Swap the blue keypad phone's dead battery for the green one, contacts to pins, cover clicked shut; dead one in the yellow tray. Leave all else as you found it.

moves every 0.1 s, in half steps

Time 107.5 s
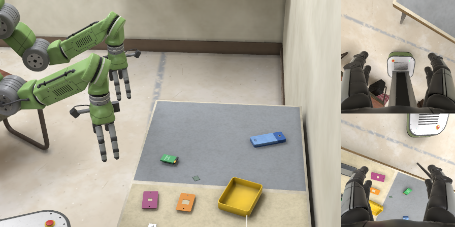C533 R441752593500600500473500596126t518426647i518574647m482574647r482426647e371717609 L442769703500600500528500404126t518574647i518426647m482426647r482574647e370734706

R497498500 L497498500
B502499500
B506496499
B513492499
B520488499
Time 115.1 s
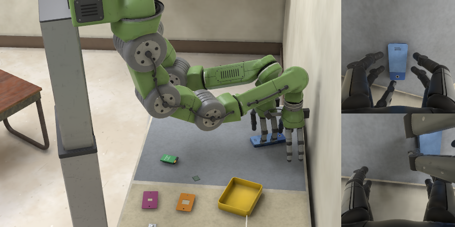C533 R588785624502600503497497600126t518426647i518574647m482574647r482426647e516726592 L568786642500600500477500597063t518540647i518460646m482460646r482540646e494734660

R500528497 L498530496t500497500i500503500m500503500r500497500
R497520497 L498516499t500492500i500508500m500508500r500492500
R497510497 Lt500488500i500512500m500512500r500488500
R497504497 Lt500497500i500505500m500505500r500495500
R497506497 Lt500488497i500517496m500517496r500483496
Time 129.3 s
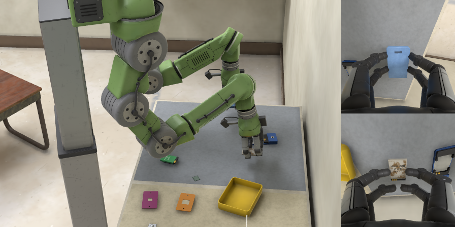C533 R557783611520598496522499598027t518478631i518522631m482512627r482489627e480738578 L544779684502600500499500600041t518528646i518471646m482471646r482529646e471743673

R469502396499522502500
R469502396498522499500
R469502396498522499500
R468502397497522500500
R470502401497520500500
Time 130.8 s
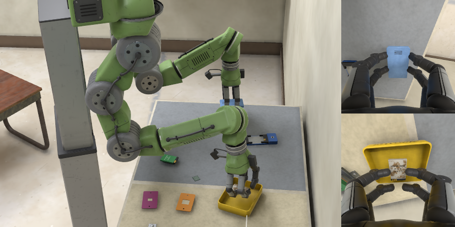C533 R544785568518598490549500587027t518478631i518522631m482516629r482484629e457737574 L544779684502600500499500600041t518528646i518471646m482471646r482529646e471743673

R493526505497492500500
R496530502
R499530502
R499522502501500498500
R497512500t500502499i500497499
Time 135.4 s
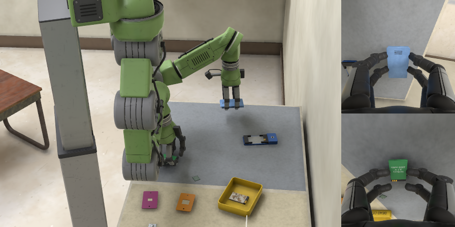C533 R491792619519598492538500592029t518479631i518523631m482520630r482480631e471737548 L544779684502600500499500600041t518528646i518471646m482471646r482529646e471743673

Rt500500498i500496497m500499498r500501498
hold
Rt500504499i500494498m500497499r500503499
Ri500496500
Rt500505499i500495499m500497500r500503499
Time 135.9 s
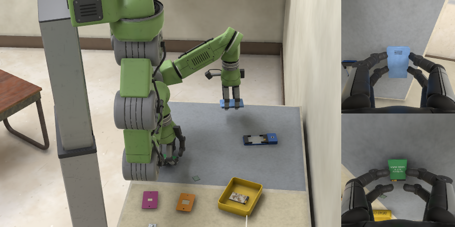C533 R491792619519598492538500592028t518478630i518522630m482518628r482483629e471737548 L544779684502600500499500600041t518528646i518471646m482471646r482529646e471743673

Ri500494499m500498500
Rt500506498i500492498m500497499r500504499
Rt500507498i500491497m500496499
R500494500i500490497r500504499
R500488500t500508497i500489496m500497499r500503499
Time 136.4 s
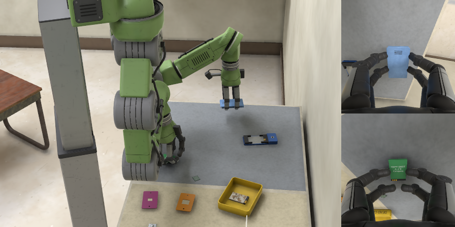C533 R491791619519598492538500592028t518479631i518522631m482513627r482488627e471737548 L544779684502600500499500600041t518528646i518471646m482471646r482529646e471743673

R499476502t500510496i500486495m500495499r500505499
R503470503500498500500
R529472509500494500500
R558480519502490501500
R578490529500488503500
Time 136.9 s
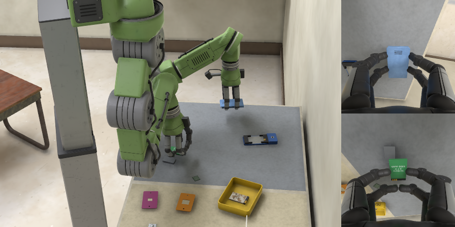C533 R500785622518598494533500594027t518479632i518522632m482508626r482492626e468736551 L544779684502600500499500600041t518528646i518471646m482471646r482529646e471743673

R592498535499486502500
R596500536500484500500
R596500536501482498500
R597500535501484498500
R597500535500484500500
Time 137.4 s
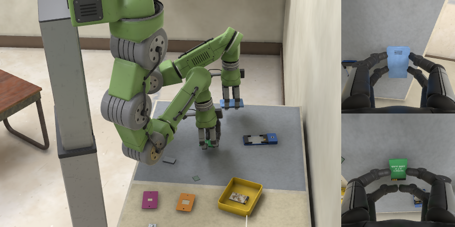C533 R527786632517598497519500598027t518480632i518522632m482508626r482492626e471739570 L544779684502600500499500600041t518528646i518471646m482471646r482529646e471743673

R596500536500484500500
R594500535500484500500
R594500535502484501500
R594498535503484500500
R590500531501484498500
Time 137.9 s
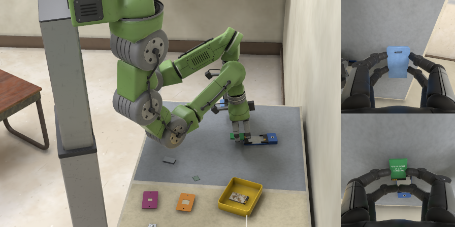C533 R553786641515599499504500600027t518480632i518522632m482508626r482492626e487737587 L544779684502600500499500600041t518528646i518471646m482471646r482529646e471743673

R580502525501486498500
R562502514
R542502507
R520502502
R504500501
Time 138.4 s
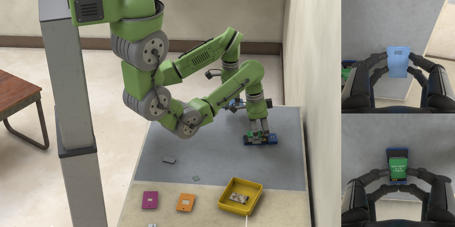C533 R566787644516599500499500600027t518480632i518522632m482508626r482492626e497734594 L544779684502600500499500600041t518528646i518471646m482471646r482529646e471743673

hold
hold
R498504499499500507500
R501510498499500513500
R503510497501500511500
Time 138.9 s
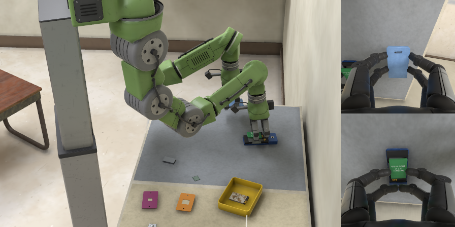C533 R566789644510599500499500600027t518480632i518522632m482508626r482492626e500734595 L544779684502600500499500600041t518528646i518471646m482471646r482529646e471743673

R500510497501500508500
R500510497i500485492m500501500
R500510497
R501508498500500497500
R503504500500500494500
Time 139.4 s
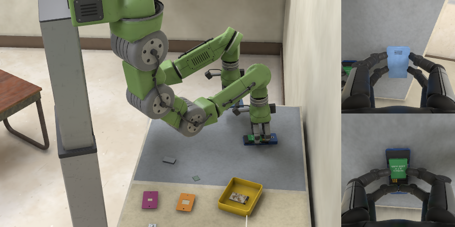C533 R567792644509600500499500600027t518479632i518522632m482509626r482492626e501733596 L544779684502600500499500600041t518528646i518471646m482471646r482529646e471743673

R500502500501500490500
R496500499501500487500t500507497i500489495
R496500499501500487500t500502499i500496499
Rt500499500i500501500r500499500
R498500499500500497500i500502500m500502500r500498500
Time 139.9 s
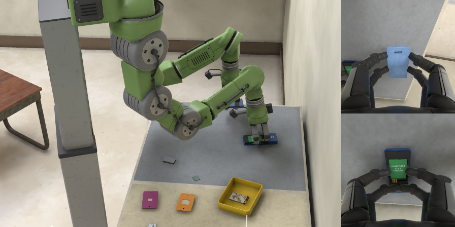C533 R567792644517599500499500600027t518479632i518522632m482509626r482492626e497735594 L544779684502600500499500600041t518528646i518471646m482471646r482529646e471743673

Rt500498500i500503500m500503500r500497500
Rt500497500i500503500m500503500r500497500
Rt500494499i500505499m500508501r500492501
Rt500494500i500507499m500513503r500486503
Rt500497499i500504499m500512503r500487503
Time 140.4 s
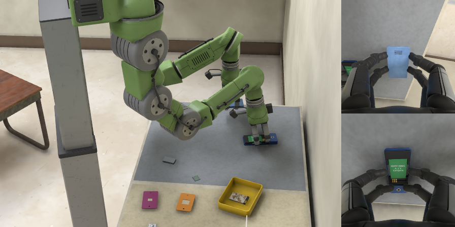C533 R567792644517599500499500600041t518472631i518529631m482520628r482481628e497735594 L544779684502600500499500600041t518528646i518471646m482471646r482529646e471743673

Ri500500499m500509503r500490503
R498488499i500497500
R497468497t500501500
R496458486t500493504i500507505m500510505r500490505 L498500487
R494464465t500489510i500511511m500512511r500488511 L499504465
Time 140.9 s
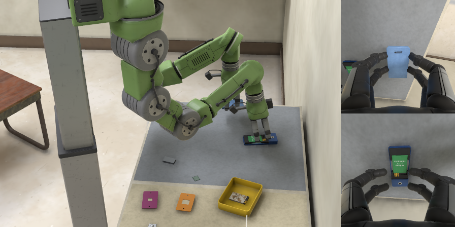C533 R567786642518598500499500600047t518469633i518531634m482531634r482469634e497735593 L544780682502600500499500600041t518528646i518471646m482471646r482529646e471743673

R493474438500500497500t500483515i500515514m500515514r500485514 L500510439500502500500
R492482415t500484510i500517510m500518510r500482510 L500514418
R488486402t500484505i500519505m500519505r500481505e462504453 L501516405
R489486397498500499500t500484501i500519502m500520502r500480502e459500456 L501516402500500500500
R490486403t500480500i500519500m500519500r500481500 L500516404
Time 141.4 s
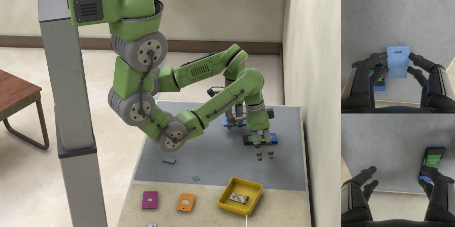C533 R564781618520598501499499600102t518442647i518560647m482560647r482440647e487736582 L545784659501600501500499600041t518528646i518471646m482471646r482529646e470743669

R490488411498500499500t500481500i500517500m500517500r500483500 L500516412
R490490427t500487500 L500514431497502500500
R494492447498500499500 L500508449
R497496468t500499500 L500504470
L499502489
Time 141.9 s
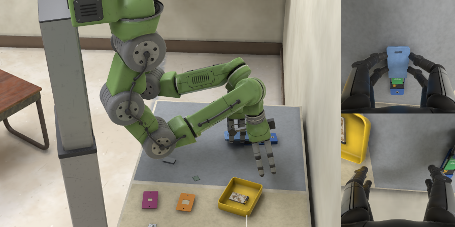C533 R563779603520598501498499600126t518425647i518574647m482574646r482426646e480737576 L545787644501600501500499600041t518528646i518471646m482471646r482529646e472743665

Rt500501500
hold
hold
hold
L520500502
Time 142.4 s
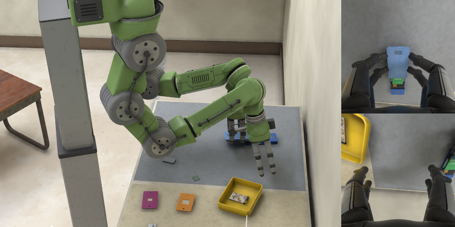C533 R563779603520598501499500600126t518426647i518574647m482574646r482426646e480737576 L545787644501600500500500600041t518528646i518471646m482471646r482529646e472743665

L543502500
L557502499500498500500
L558502501
L544504501
L526506501
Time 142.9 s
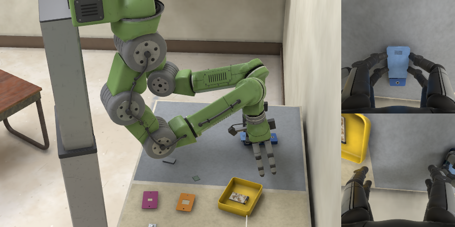C533 R563779603520598501499500600126t518426647i518574647m482574646r482426646e480737576 L559789644500600500500500600041t518528646i518471646m482471646r482529646e484739662

L513506501
L504508501
R497498500 L500508500
L500506500
L500504500
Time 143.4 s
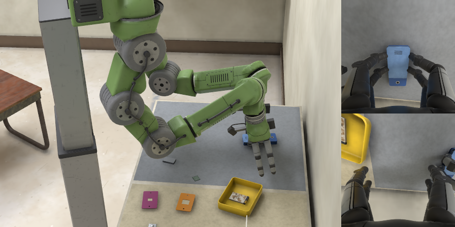C533 R563779603520598501499500600126t518426647i518574647m482574646r482426646e480737576 L561791644501600500499500600041t518528646i518471646m482471646r482529646e486738662

hold
L499504502
L499504502
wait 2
L499502502t500488497i500520494m500520494r500480493
L499500502t500501500i500501500m500501500r500499500
Li500499500m500499500r500501500
Lt500501500i500499500m500499500
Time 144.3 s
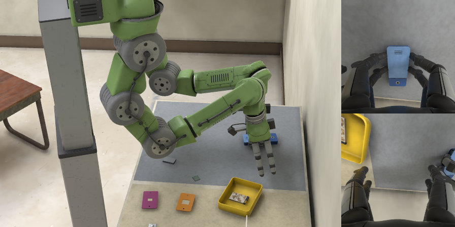C533 R563779603520598501499500600126t518426647i518574647m482574646r482426646e480737576 L561791644501600500500500600046t518531646i518469646m482469646r482531646e486738662

Lt500501500i500499500m500499500r500501500
L497498500t500502500i500498500m500498500r500502500
L497492500t500509500i500492500m500492500r500509500
L497484500t500508500i500492500m500491500
L496472502m500494501r500506501
L490458505
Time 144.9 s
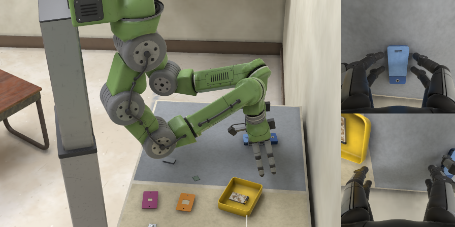C533 R563779603520598501499500600126t518426647i518574647m482574646r482426646e480737576 L561788644501600500500500600062t518539646i518461646m482461646r482539646e486738662

L469448518t500506501i500494501m500494501r500506501
L446446527t500511501i500489501m500489500r500511500
L446456527t500516501i500484501m500484500r500516500
L455468524502500501500t500517500i500482500m500482500r500517500
L463474521t500517499i500482499m500482499r500518499
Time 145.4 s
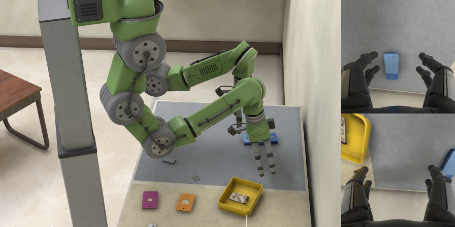C533 R562779603520598501499500600126t518426647i518574647m482574646r482426646e480737576 L550775650502600500500500600096t518556647i518445647m482444647r482556647e478740665

L467476519t500518499i500482499m500482499r500518499
L469476518t500510500
L472480513t500506500i500493500m500493500r500507500
Lt500502500
L496498502
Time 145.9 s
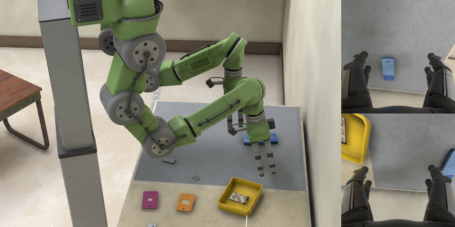C533 R562779603520598501499500600126t518426647i518574647m482574646r482426646e480737576 L543770654502600500500500600126t518574647i518426647m482426646r482574646e472737667

hold
hold
hold
hold
hold
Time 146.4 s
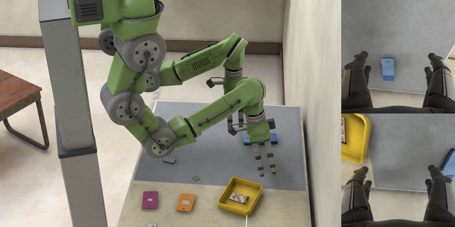C533 R563779603520598501499500600126t518426647i518574647m482574646r482426646e480737576 L544770654501600500500500600126t518574647i518426647m482426647r482574647e472737667

hold
hold
hold
hold
hold
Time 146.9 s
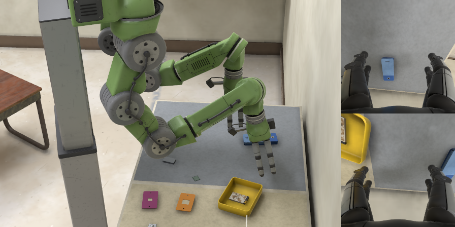C533 R563779603520598501499500600126t518426647i518574647m482574646r482426646e480737576 L544770654501600501500500600126t518574647i518426647m482426647r482574647e472737667

hold
hold
hold
hold
hold
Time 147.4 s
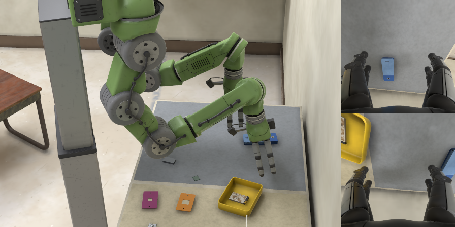C533 R563779603520598501499500600126t518426647i518574647m482574646r482426646e480737576 L543770654501600501500500600126t518574647i518426647m482426647r482574647e472737667

done
